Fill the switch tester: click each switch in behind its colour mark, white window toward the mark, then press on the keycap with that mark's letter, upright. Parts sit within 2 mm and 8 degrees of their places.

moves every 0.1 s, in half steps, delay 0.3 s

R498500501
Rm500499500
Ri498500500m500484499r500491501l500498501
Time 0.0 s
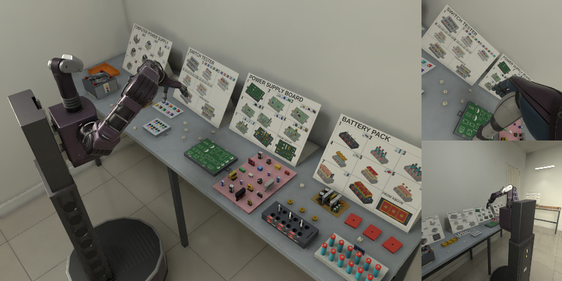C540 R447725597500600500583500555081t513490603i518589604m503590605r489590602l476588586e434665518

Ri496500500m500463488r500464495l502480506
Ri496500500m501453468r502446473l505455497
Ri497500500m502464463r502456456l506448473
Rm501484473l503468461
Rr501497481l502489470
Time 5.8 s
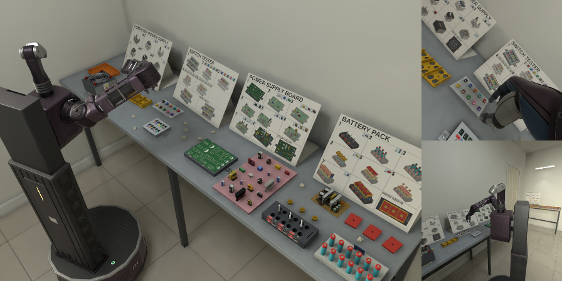C540 R413759664499600500567501574013t512521605i513557605m505536562r492534556l482533550e427697588

R504518501e504518501
hold
hold
hold
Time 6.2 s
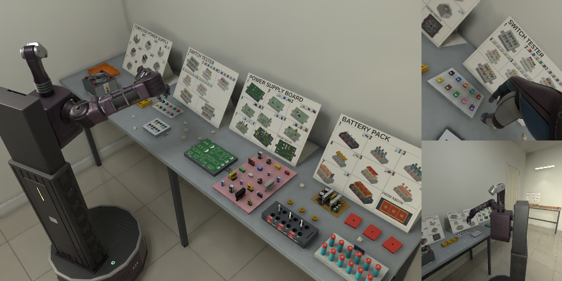C540 R422770665500600500572501569013t512521605i513557605m505536562r492534556l482533550e429704588

R507508509
R521520521e502524512
R542544542e500542530
R559564557
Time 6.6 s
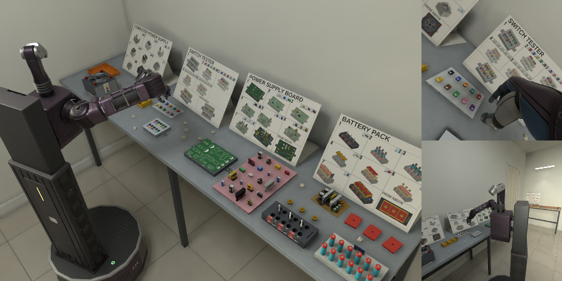C540 R423771665500600500573500569013t512521605i513557605m505536562r492534556l482533550e429705589

R561576557
R550574547
R529556526
R512536512
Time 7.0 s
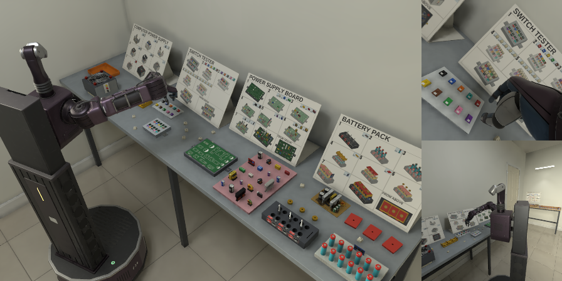C540 R433782675500600499573501569013t512521605i513557605m505536562r492534556l482533550e428713596

R502516502
hold
hold
hold
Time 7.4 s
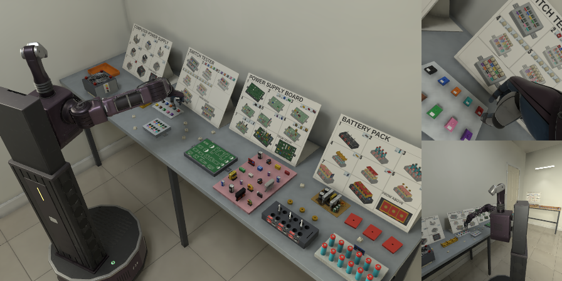C540 R437791678500600500573500569013t512521605i513557605m505536562r492534556l482533550e427718600

R498504500
R498510500
R496518499
R496524499
R496524497
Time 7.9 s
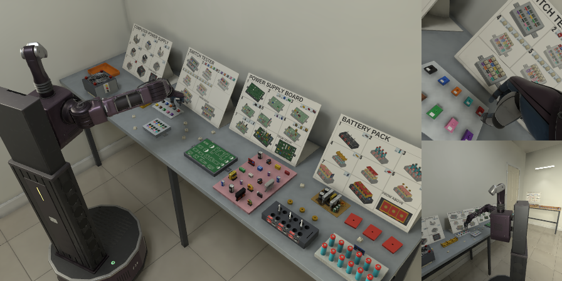C540 R437791679500600500572500569013t512521605i513557605m505536562r492534556l482533550e427719600

R498520498
R498512500500502500500
R498506500
R498502500
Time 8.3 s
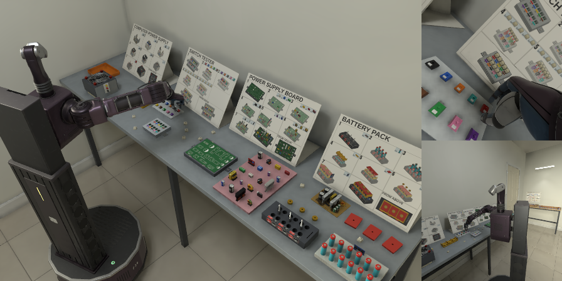C540 R437796678500600500572500569013t512521605i513557605m505536562r492534556l482533550e426722601

hold
Rt500506500i500496500
hold
Rt500506500i500495500
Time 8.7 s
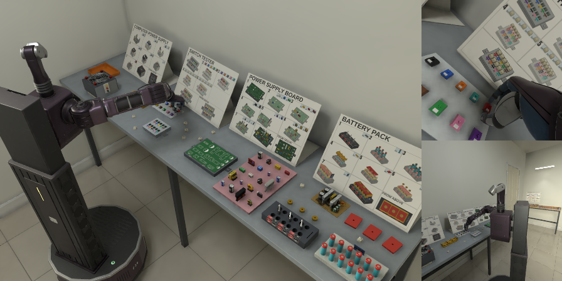C540 R437798679500600500573500568013t512521605i513557605m505536562r492534556l482533550e426723602

Rt500505500i500495500
Rt500505500i500495500
Rt500501500i500499500
Rt501503499i501497499m500500499r500500499l500500499
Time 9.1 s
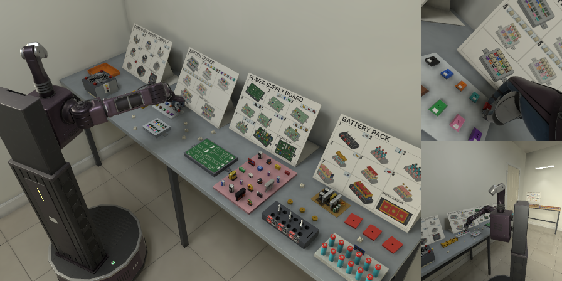C540 R437798679500600500573500568005t512527605i513553605m505536562r492534556l482533550e426723602

Rm500500498r500500498
R496492497t501506499i501495499l500501498
R494480497m500500498r500500498e501482494
R485462490
R471448476
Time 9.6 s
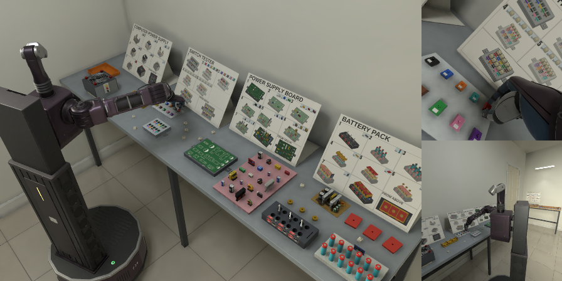C540 R437798679500600500573500568004t513528605i513552605m505536561r492534555l482533549e426723602

R450450457
R428466437
R413484427e514484458
R408494422e511492465
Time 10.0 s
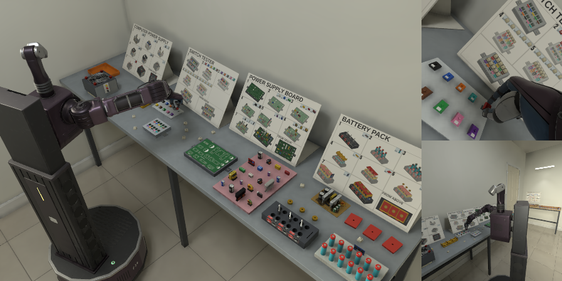C540 R435792677500600500573500568003t513529605i513552606m505536560r492534553l482534548e427719599

R415502429e507498477
R435510444e504506488
R457518464
R476522482
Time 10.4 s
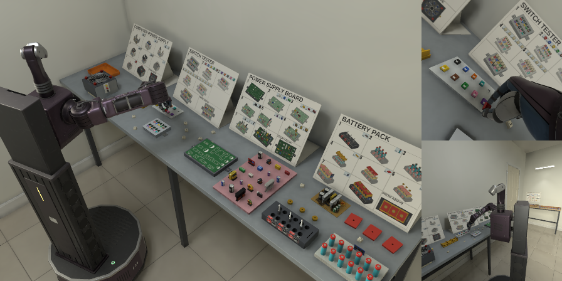C540 R420787664500600501573499568003t513529605i513552606m505536560r492533553l482534548e430715591

R489520494
hold
hold
hold
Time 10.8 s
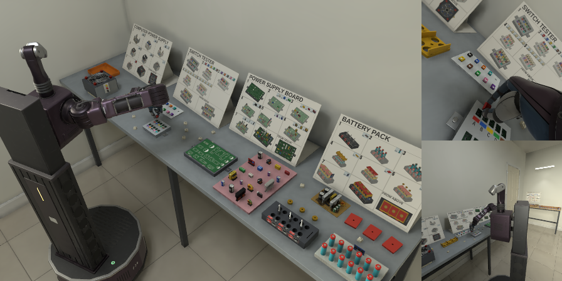C540 R411790656500600500573499568003t513529605i513552606m505536560r492533553l482534548e430717590

R498502498
R496504497500502500500
R496510497
R496514497500502500500
R496514499
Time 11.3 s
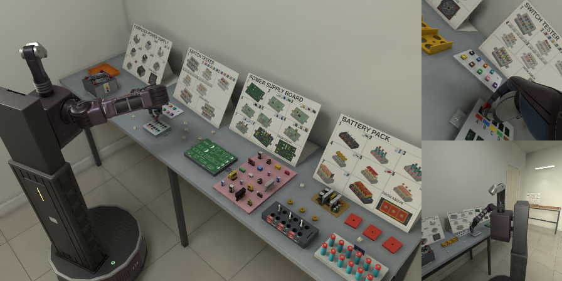C540 R410792655500600500573500568003t513529605i513552606m505536560r492533553l482534548e430718590

R498512500
R498508500
Rt500504499i500496499r500501499
Rt500501500i500499500r500500499
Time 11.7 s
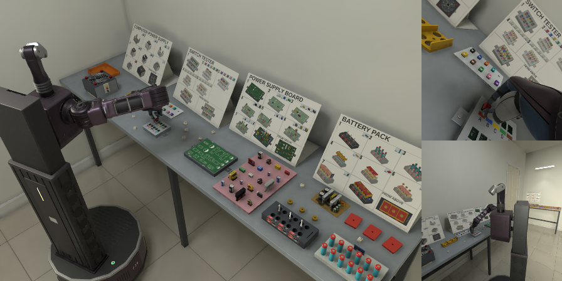C540 R410794655500600500574500567003t513529605i513552606m505536560r492533553l482534548e430720591

Rt500499500i500501500r500499500
Rt500497500i500503500r500499501
Rt500495500i500505500
Rt500493499i499505499m500500501l500500501
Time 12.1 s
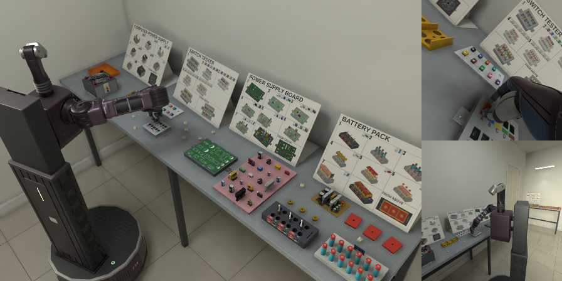C540 R410795655500600500574500567004t513528605i513553606m505536560r492534553l482534548e430720591

Rt500494499i499505499m500500502r500500501
Rt500497499i499501499
Ri500499500r500500501l500500501
Rt500501500i500498500m500500501r500501501
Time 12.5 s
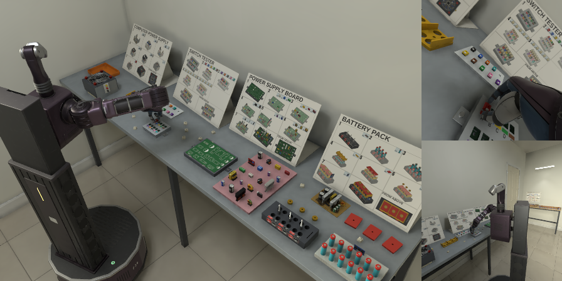C540 R410795655500600500574500567011t513523605i513557605m505536560r492533553l482534548e430720591

R498496500r500501501l501499501
R498492500
R498486500i500499500
R498480500
R496476497498500502500
R493480495493500507500
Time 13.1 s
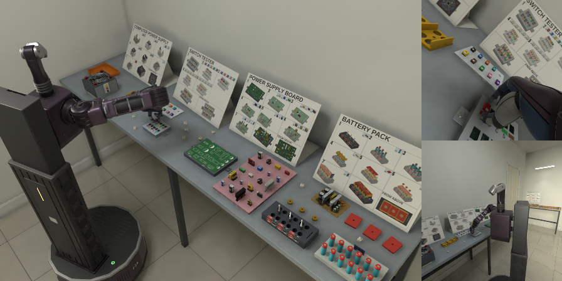C540 R410794655500600500574500567012t513522604i513557605m505536562r492534555l482533550e430720591

R487486492488500512500
R487494490488500512500
R489498492490500511500
R493500495
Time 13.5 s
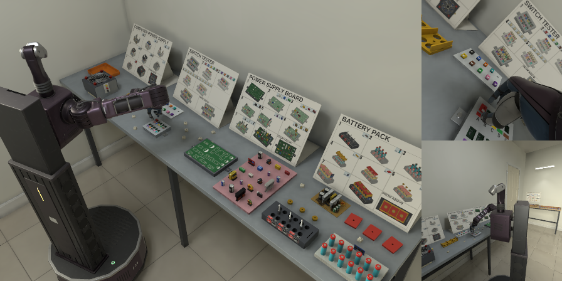C540 R409791654498600498574503567012t513522604i513557605m505536562r492534555l483533550e431718590

R496498497497500504500
hold
hold
hold
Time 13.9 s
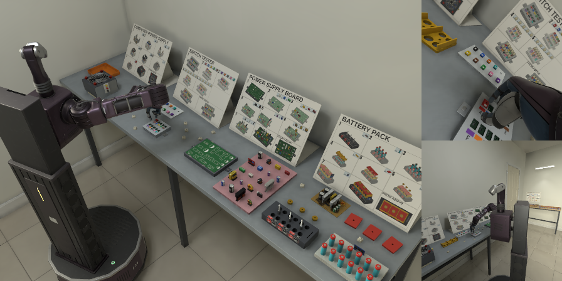C540 R407790653491599492573512567012t513522604i513556605m505536562r492534555l483533550e431717589

R498502500
R496506499e497494508
R496512499e497502508
R498516500e499506504
R498518500
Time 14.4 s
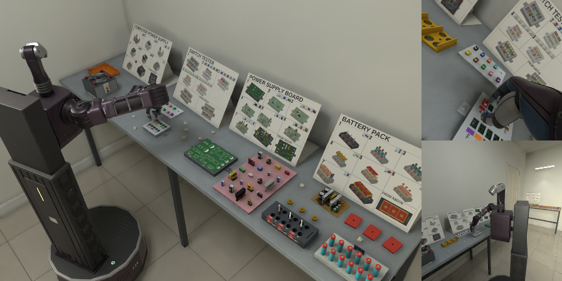C540 R407790653490599491573513567012t513522604i513556605m505536562r492534555l483533550e431717589

R498518500
R496520497
R496520497498500500500
Ri500503502
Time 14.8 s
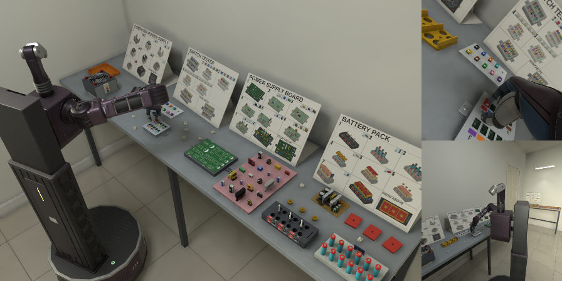C540 R407793653490599492573512567011t513522604i513555604m505536562r492534555l483533550e430717591

hold
Ri499505502
Ri499505502
Ri499506502
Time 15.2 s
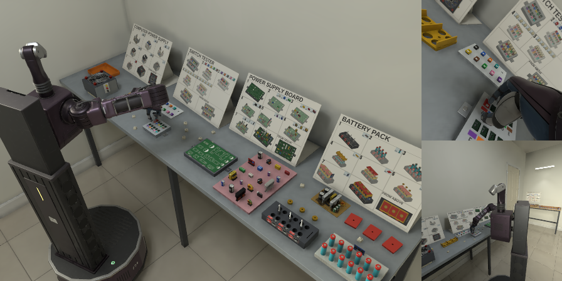C540 R408793653492599493574511567010t513522604i513553604m505536562r492534555l483533550e430718591

R496512499t500499500i499508502
R497496504i499509502
R505482525498500502500i500509502
R514472559502498498500i500509502
R522472590505498495500i500499499e478486555
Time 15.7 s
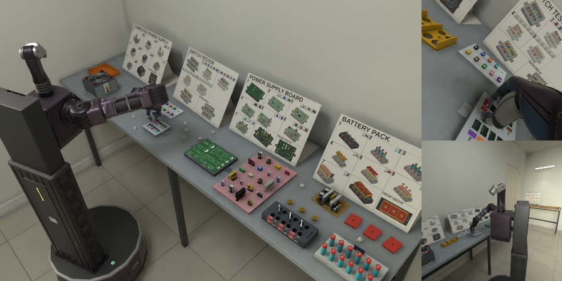C540 R407793653491599492574512567011t513522604i513555605m505536562r492534555l483533550e430717591

R528484615505498493500i500496499e470492572
R532492628507500491500i500495499e460500585
R536498634509498491500
R531498622509498491500
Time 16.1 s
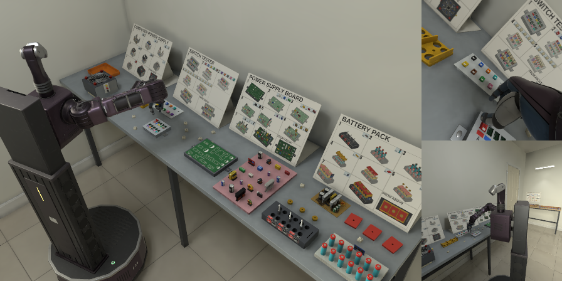C540 R411788666493600494573509567015t513521604i513561606m505536562r492534555l483533550e428715596

R526502599507498493500
R517508565507500495500
R509516536
R502518512503500496500
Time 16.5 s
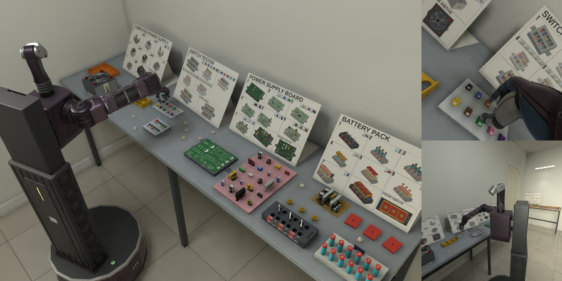C540 R418788690498600498573503568013t512521604i513558606m505536562r492534555l483533550e420717612

hold
hold
hold
hold
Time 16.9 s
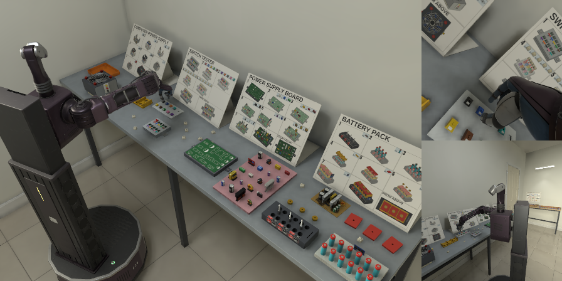C540 R420791697500600500573500569013t512521604i513557606m505536562r492534555l483533550e415721619

hold
R498504500
R498510500
R498520500
R498524500
R496524497e495508505
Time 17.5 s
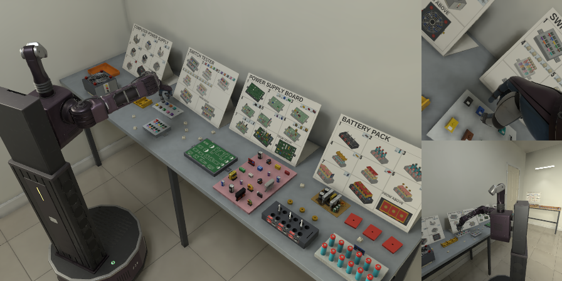C540 R420792697500600500573500569013t512521604i513557606m505536562r492534555l483533550e415722619

R496520497
R498512500
R498508500
hold
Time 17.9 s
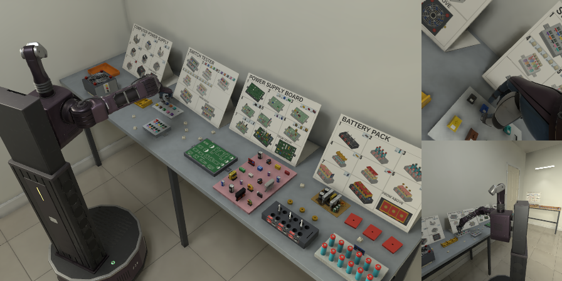C540 R420796697500600500573500569013t512521604i513557606m505536562r492534555l483533550e414724620

hold
hold
Rt500504500i500493500
hold
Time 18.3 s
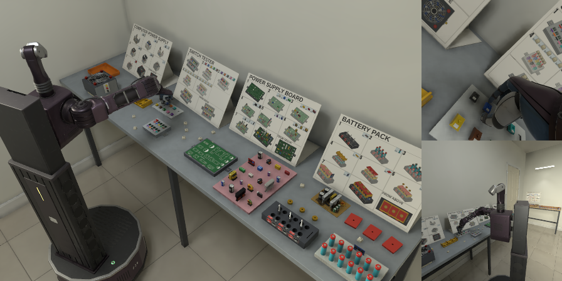C540 R420798697500600500573500569013t512521604i513557606m505536562r492534555l483533550e414725620

Rt500504500i500493499
Rt500504500i501492499
Rt500504500
Rt500503499i500497499
R498492498m500500498r500500499l500500499
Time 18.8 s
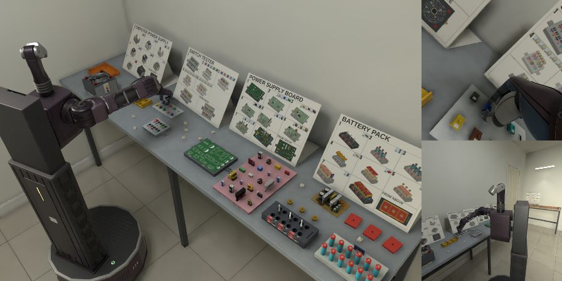C540 R420798697500600500573500569006t513525605i513551606m505536562r492534555l483533550e414725620

R499482496r500500498l500500498
R496464483m500500498
R493448465
R489450438
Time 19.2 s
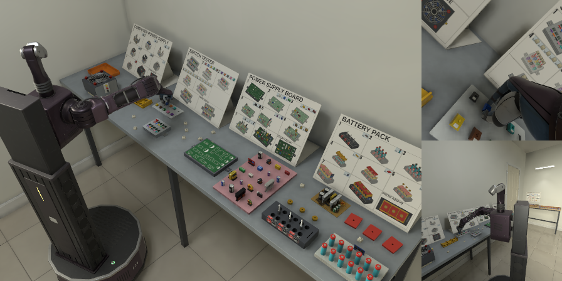C540 R420797697500600500573500569005t513525604i513549605m505536561r492534555l482533549e414725620

R486466411e544462433
R483484393
R481494380
R481498380
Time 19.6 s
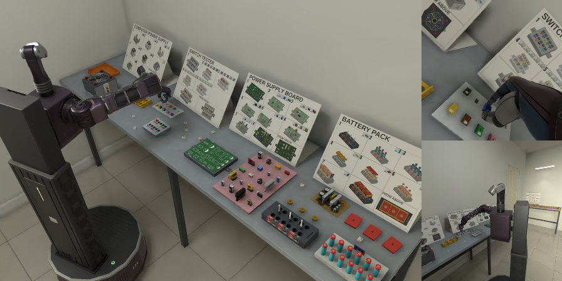C540 R418788686501600500573499569005t513525604i513550605m505537560r492534553l482533548e421717610

R482500382e535498410
R484502401e524498427
R485510421
R489516450
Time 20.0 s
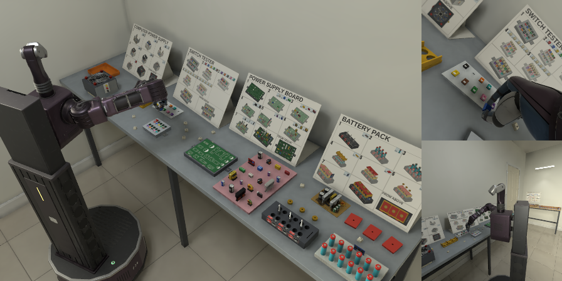C540 R415787663501600501573499569005t513525604i513550605m505537560r492534553l482533548e429716593

R494522473
R497518492
R498512498
hold
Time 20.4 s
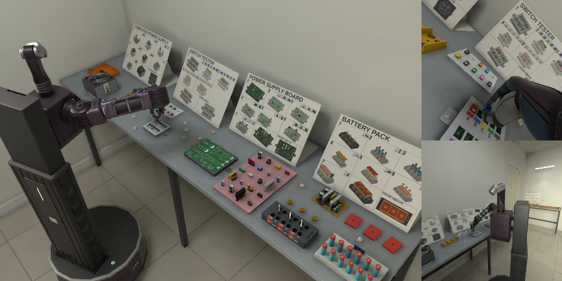C540 R413790652501600500573499569005t513525604i513550605m505537560r492534553l482533548e432717585

hold
R498498500
hold
R498500500500502500500
R500504502500504500500
R500510502500506500500
R500514502
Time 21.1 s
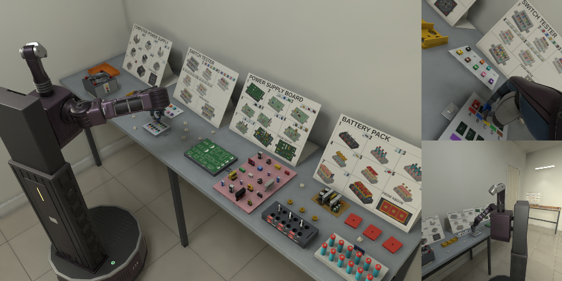C540 R413792652500600500573500569005t513525604i513550605m505537560r492534553l482533548e432718585

R498514500500502500500
R498510500
R498506500
R498504500t501502500i500498500m500500499r500500499
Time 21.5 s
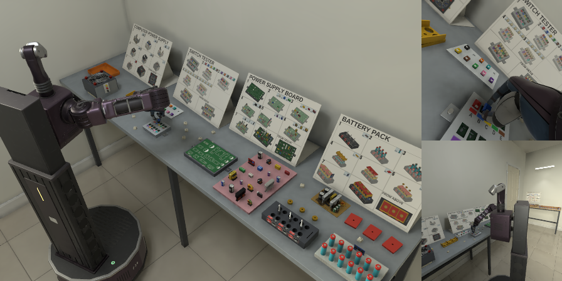C540 R414794652500600500575500566005t513525604i513550605m505537560r492534553l482533548e431720587

Rt500501500i500499500r500500499
Rt500499500i500501500m500500501r500500501
Rt500497500i500503500m500500501r500500501
Rt500497500
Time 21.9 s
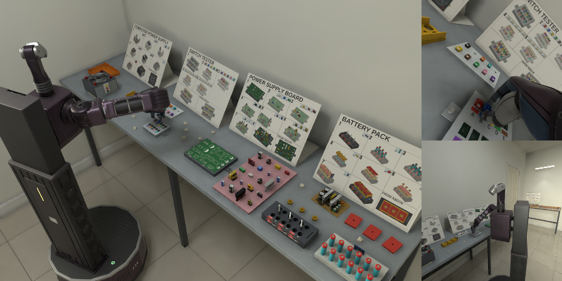C540 R414795652500600500575500566006t513525604i513550606m505537560r492534553l482533548e431720587

hold
Rt500501500i499502500
hold
hold
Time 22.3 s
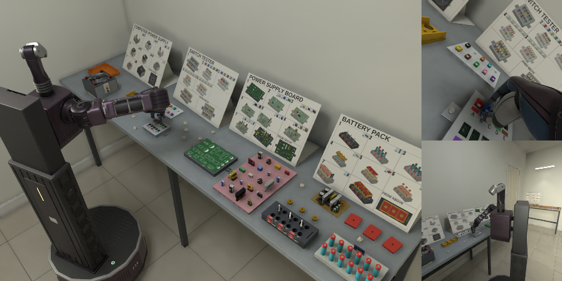C540 R414795652500600500575500566009t513523605i513551606m505537561r492534554l482533548e431720587

Ri500501500
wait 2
Rt500499500i500503500r500500501l500500501
R498498500
R498496500m500500501
R498492500l500500501
R498488500m500500501r500500501
R496480499m500500501
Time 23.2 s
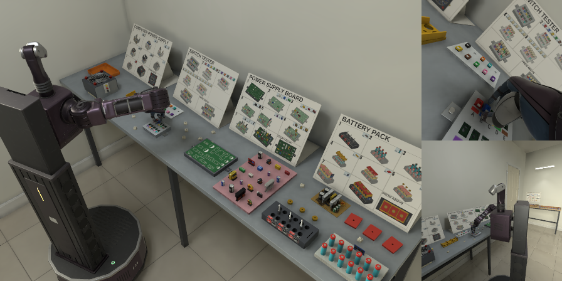C540 R414795652500600500575500566011t513523605i513555606m505537561r492534554l482533549e431720587

R494476497498500502500
R491480493493500507500
R486488488488500512500
R486494488488500514500
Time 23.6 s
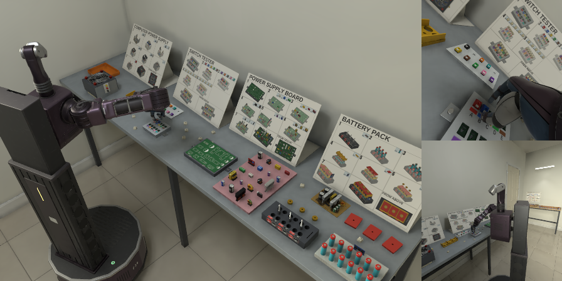C540 R414792652500600500575500566011t513523605i513556606m505537562r492534555l482533550e432719586

R487496492490500513500e501488496
R491498495e500488498
hold
hold
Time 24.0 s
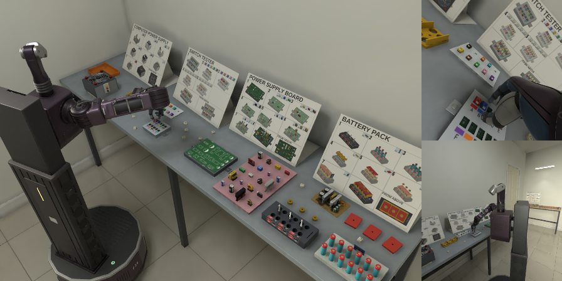C540 R411790650492599493575510566011t513523605i513556606m505537562r492534555l482533550e432717585

hold
R498502500
R500506502
R500512502
R498516500
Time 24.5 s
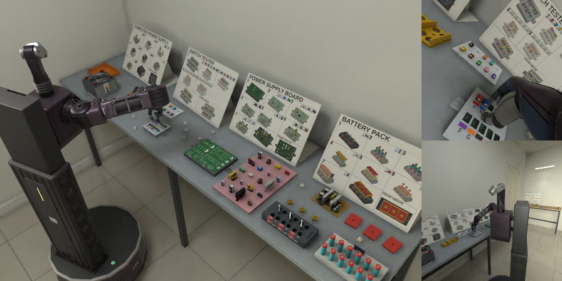C540 R411790649490599492574513566011t513523605i513556606m505537562r492534555l482533550e432716585

R498518500
R498518500
R496520497
R496520497
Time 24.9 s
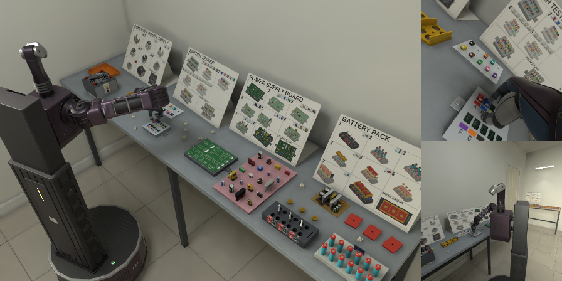C540 R411792649490599492574513566011t513523605i513556605m505537562r492534555l482533550e432717586

hold
Ri500502501
hold
Ri500503501
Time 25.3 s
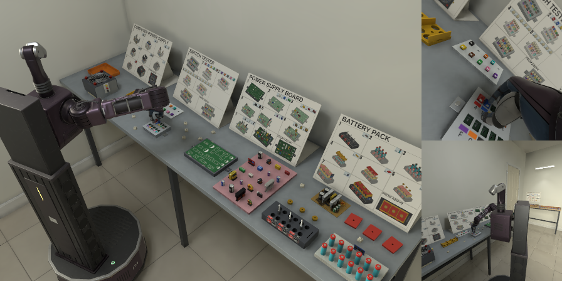C540 R411793650491599493575511566010t513523605i513554605m505537562r492534555l482533550e432718586

hold
R494510499t500499500i500505501
R493494505i500506502
R492480529498500500500
R491468561503498496500
R487470595505498495500i500499499e473480575
R483484617507498493500i500497499e462492594
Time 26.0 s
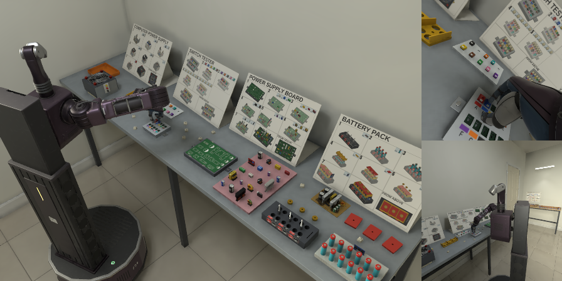C540 R411792652491599492575512566014t512522605i513560606m505537562r492534555l482533550e431717588

R481494633507498493500e451500604
R483498637507496491500e443510603
R483500623507496491500e443516589
R486500599507498493500e450518570
